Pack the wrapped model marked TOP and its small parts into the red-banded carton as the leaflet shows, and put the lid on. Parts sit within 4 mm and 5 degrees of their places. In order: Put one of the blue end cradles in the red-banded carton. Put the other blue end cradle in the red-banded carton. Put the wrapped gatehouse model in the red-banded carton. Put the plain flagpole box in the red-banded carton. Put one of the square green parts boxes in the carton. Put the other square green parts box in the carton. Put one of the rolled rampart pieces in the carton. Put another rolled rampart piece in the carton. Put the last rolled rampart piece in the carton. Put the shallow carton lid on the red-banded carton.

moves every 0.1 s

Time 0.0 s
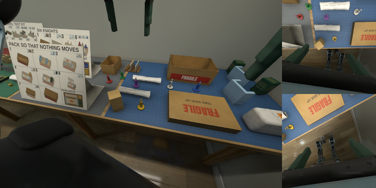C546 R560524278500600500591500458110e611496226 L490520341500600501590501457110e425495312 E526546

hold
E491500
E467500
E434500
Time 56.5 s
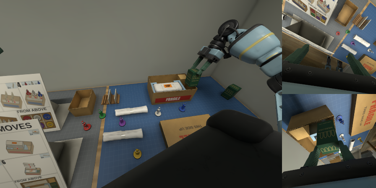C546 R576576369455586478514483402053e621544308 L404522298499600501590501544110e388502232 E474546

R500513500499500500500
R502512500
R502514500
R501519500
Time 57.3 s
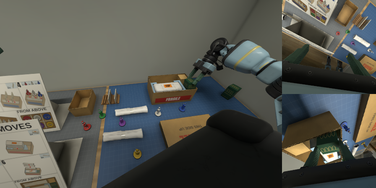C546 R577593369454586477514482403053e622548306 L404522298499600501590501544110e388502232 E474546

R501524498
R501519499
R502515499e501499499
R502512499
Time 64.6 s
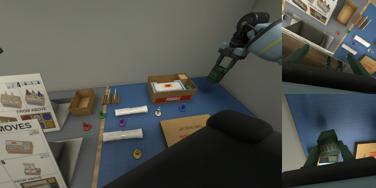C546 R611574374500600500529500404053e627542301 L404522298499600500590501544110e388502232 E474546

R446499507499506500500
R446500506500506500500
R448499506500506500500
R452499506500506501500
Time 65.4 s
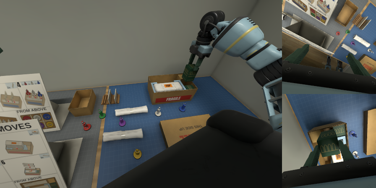C546 R575573377500600499515499401053e613542315 L405522298499600501590501544110e388502232 E474546

hold
hold
hold
R502506501
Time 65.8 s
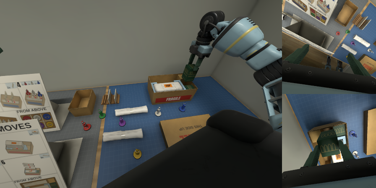C546 R575573377500600499515499401053e613542315 L405522298499600501590501544110e388502232 E474546

R503513502500501500500
R503514502
R502511502
R501507502
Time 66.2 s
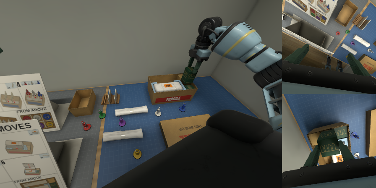C546 R576579378500600499514499401053e614544314 L404522298499600501590501544110e388502232 E474546

R501505502
R501506501
R501509500
R501512500
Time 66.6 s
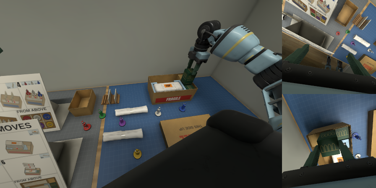C546 R576582379500600499514499401053e614545314 L404522298499600501590501544110e388502232 E474546

R501515500
R501521500
R501526500
R501525500
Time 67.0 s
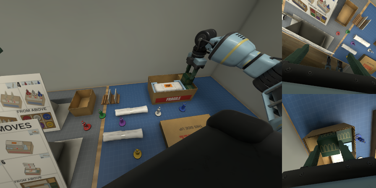C546 R576591379500600499514499401053e615548313 L404522298499600501590501544110e388502232 E474546

R501521500
R502516500e502500498
R503512500
R503506501
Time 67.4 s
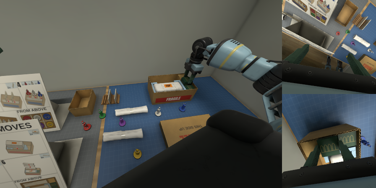C546 R576598379499600499514499401053e616549312 L405522298499600501590501544110e389502232 E474546

hold
hold
R502501500500500499510
R502501500500500499506
hold
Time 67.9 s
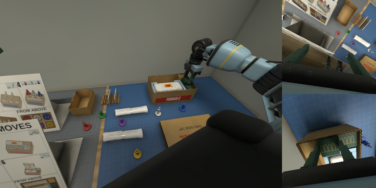C546 R576599379500600499515499401053e616549312 L404522298499600501590501544110e388502232 E474546

hold
hold
hold
R500498500
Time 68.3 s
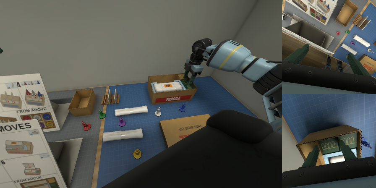C546 R577599379500600499514499401059e616549312 L404522298499600501590501544110e388502232 E474546

R500488500
R499478500
R494470495
R486468487
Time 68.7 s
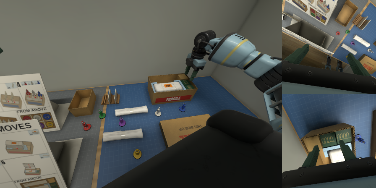C546 R575589377500600499514499401059e616547313 L404522298499600501590501544110e388502232 E474546

R475481476500501500500
R465497468
R461505464
R461506464
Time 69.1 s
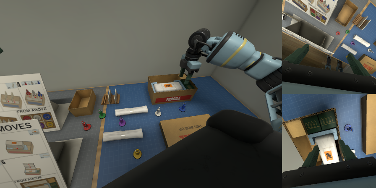C546 R562586365501600500514500401059e616546312 L404522298499600501590501544110e388502232 E474546

R461507463
R461507463e494501505
R460506464500501501500
R460505464
